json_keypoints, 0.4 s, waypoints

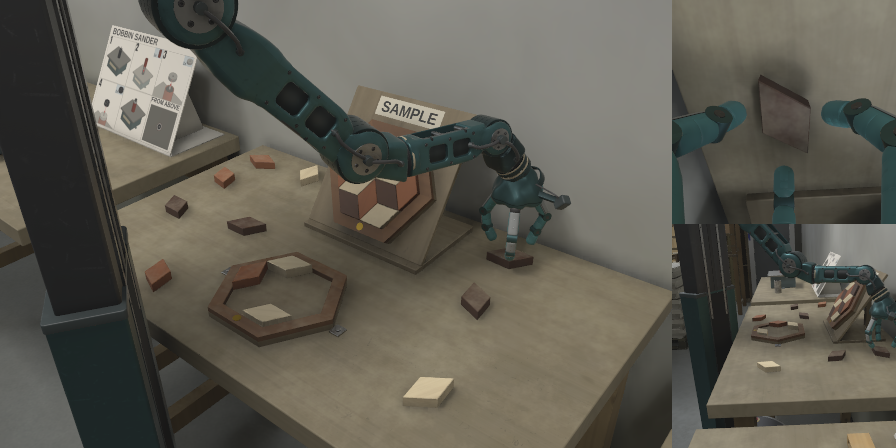R 630 88 47, -1 0 -100, -100 2 1, 67, tips 0 -42 152, 36 21 152, -36 21 152. Base. Camera 39 -878 747, 21 83 -51, 96 -27 -4
{"arm": {"points": [630.6, 88.5, 167.1, 673.2, 87.7, 46.8, 586.3, 89.2, 47.4], "thumb": [0.0, -41.8, 151.9], "index": [36.1, 20.8, 152.2], "middle": [-36.1, 20.9, 152.3]}, "base": [0.0, 0.0, 0.000]}

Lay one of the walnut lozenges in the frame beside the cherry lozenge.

{"arm": {"points": [630.0, 88.9, 162.3, 672.9, 88.1, 42.3, 586.9, 89.7, 42.4], "thumb": [0.0, -41.5, 151.9], "index": [35.9, 20.7, 152.2], "middle": [-36.0, 20.7, 152.3]}}
